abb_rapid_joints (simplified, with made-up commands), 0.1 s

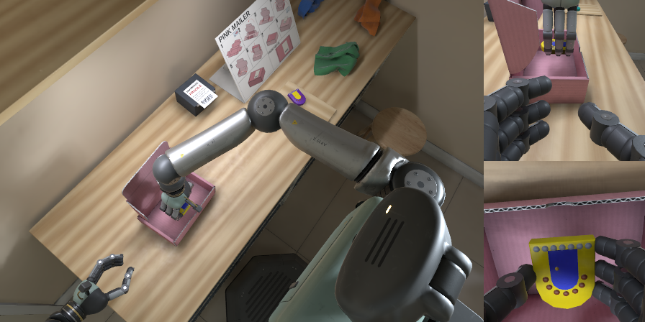R joints 90 -1 -114 73 -67 6 67, 539 38 910, 0 0 -100, -14 99 0, 48, tips 0 -33 145, 23 33 147, 0 33 147, -23 31 147. L joints 63 68 -93 80 -31 61 120, 506 291 973, 6 -94 -34, -100 -6 -1, 24, tips 0 22 145, 23 -20 147, 0 -20 146, -23 -20 147. Torso joints 826. Base. Camera 214 185 1999, 23 -33 -91, -75 -66 5
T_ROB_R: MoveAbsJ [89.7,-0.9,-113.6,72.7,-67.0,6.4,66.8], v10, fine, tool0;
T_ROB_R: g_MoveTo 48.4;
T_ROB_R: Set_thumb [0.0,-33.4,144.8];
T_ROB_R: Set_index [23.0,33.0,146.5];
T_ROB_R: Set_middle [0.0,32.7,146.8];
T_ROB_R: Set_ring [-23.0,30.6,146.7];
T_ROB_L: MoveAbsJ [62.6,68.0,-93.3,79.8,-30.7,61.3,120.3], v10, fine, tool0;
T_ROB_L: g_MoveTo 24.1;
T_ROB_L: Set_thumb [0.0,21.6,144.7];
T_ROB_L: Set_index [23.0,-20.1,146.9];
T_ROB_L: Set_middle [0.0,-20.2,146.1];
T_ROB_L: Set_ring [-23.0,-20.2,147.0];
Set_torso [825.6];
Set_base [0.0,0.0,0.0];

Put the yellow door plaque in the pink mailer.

T_ROB_R: MoveAbsJ [85.0,-3.3,-116.0,66.3,-63.8,4.9,63.8], v300, fine, tool0;
T_ROB_R: g_MoveTo 33.4;
T_ROB_R: Set_thumb [0.0,-13.2,139.8];
T_ROB_R: Set_index [23.0,21.7,144.5];
T_ROB_R: Set_middle [0.0,20.5,144.7];
T_ROB_R: Set_ring [-23.0,19.2,143.9];
T_ROB_L: MoveAbsJ [62.6,68.1,-93.2,80.0,-30.7,61.2,120.3], v10, fine, tool0;
T_ROB_L: g_MoveTo 24.7;
T_ROB_L: Set_thumb [0.0,22.0,145.1];
T_ROB_L: Set_index [23.0,-20.0,146.9];
T_ROB_L: Set_middle [0.0,-20.5,146.2];
T_ROB_L: Set_ring [-23.0,-20.1,147.0];
Set_base [0.0,0.1,0.0];
